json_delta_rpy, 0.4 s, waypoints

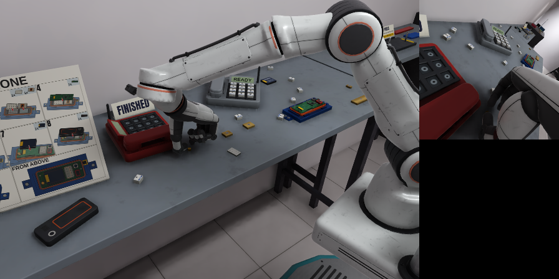R 571 258 9, 1 0 -100, 11 -99 0, 4, tips 24 48 154, 26 85 157, 9 62 106, -14 57 94, -30 55 85. Base. Camera -55 822 616, 57 -59 -56, -71 -71 2

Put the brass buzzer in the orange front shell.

{"arm": {"position": {"x": 0.6, "y": 0.2, "z": -15.4}, "rotation": {"roll": 0.0, "pitch": -0.1, "yaw": 0.0}, "thumb": {"thumb_x": -0.1, "thumb_y": -0.1, "thumb_z": 0.0}, "index": {"index_x": -0.1, "index_y": -0.1, "index_z": 0.0}, "middle": {"middle_x": -0.1, "middle_y": 0.1, "middle_z": 0.3}, "ring": {"ring_x": 0.0, "ring_y": 0.1, "ring_z": 0.1}, "little": {"little_x": -0.4, "little_y": -0.1, "little_z": -0.4}}, "base": {"forward": 0.0, "left": 0.1, "turn_left": 0.0}}
